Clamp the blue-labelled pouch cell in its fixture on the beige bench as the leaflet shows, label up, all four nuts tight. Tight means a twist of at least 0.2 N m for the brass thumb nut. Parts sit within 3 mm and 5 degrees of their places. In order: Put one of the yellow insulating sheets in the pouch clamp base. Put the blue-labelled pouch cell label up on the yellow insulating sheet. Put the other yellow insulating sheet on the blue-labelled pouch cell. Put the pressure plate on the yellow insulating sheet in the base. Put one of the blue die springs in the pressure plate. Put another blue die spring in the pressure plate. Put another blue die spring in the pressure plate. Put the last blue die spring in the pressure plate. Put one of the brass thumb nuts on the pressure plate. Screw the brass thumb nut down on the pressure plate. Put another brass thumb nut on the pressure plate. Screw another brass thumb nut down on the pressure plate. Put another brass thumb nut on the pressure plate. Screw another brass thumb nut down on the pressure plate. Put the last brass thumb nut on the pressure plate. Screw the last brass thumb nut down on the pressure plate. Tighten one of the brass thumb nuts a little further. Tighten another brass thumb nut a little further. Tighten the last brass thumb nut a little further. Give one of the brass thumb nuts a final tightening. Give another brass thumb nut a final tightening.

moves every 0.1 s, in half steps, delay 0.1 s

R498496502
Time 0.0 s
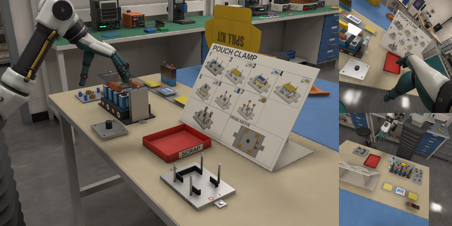C523 R453570476500600500594500533096t515488623i521606624m504606625r487607622l472604602e391575425

Rm500498500
Ri498500500m500481499r500489501l500498501
Ri496500500m500456485r500458494l502476507
Ri495500500m502445462r502437467l506446496
Rm502458456r503449447l507439468
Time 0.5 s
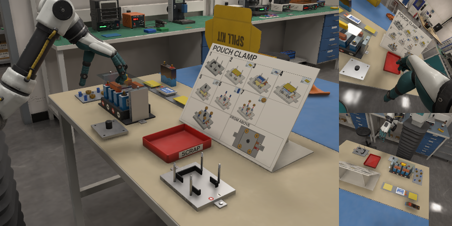C523 R453570476500600501594500533080t515488623i517606624m504562610r488563614l474577609e391575425

Ri498500500m502482469r502476456l505461455
Rr501496479l501489465
Rm500499494l500501483
Rm500500495r500500498
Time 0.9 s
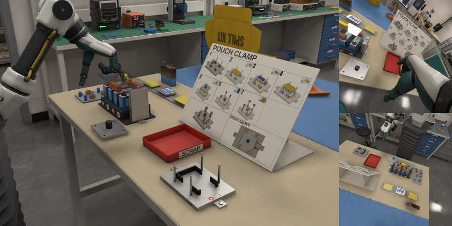C523 R453570476500600501594500533072t515488623i516605624m506544578r490539570l478539563e391575425

Rr500501496l501500497
R498498504502500500500
R499498508506502500500r500500498
R501496512508502499500r500500499
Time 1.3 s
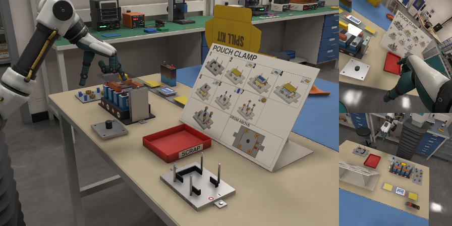C523 R453570477500600502594500533072t515488623i516605624m506544574r490540567l479539560e391575425

R503494518512502497500
R504494524518504499500
R504494528522506498500
R506490530524506500500
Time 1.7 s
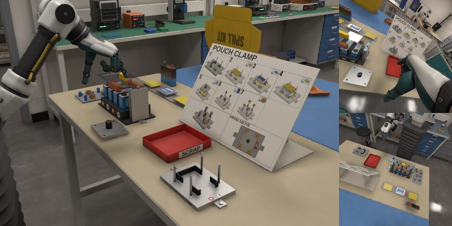C523 R454569481501599512595496530072t515488623i516605624m506544574r490540566l479539560e390576425

R507488534528506500500
R507484538534508501500
R505482542538510503500
R505476542543510505500
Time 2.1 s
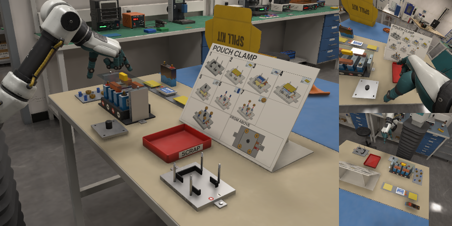C523 R456566490501593538597490522072t515488623i516605624m506544574r490540566l479539560e389577425

R507472542549512506500
R507468540553514508500
R507464538555514512500
R509456535559514515500
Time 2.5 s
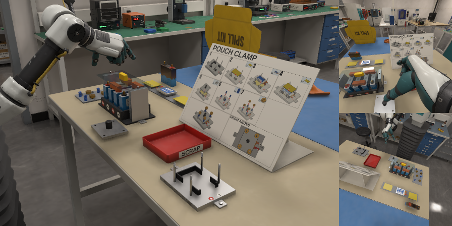C523 R458559500501572569599491508072t515488623i516605624m506544574r490540566l479539560e387578424

R511450531566514519500
R514448521568516523500
R517444511572516526500
R520440500577516528500
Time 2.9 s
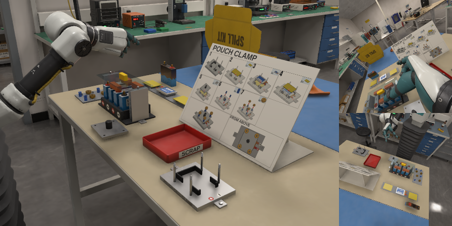C523 R462547505502529596600507496072t515488623i516605624m506544574r490540566l479539560e384579423

R525440488579516532500
R532442473581516536500
R537446459585518537500
R541452442587518539500
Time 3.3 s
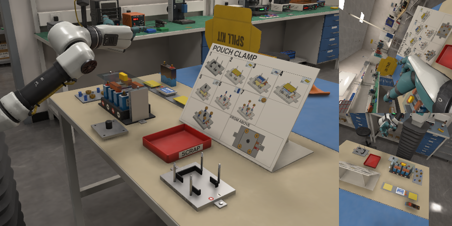C523 R469532500514472595594535496072t515488623i515605624m506544574r490540566l479539560e382580421

R546462428589518539500
R554472417593520539500
R559482413595520536500
R563490413599522532500
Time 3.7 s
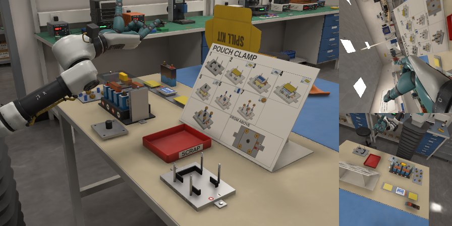C523 R482525480540427555581556517072t515488623i515605624m506544574r490540566l479539560e379581422

R570498420601526530500
R573504436601526530500
R568510446605526528500
R556520447604524526500
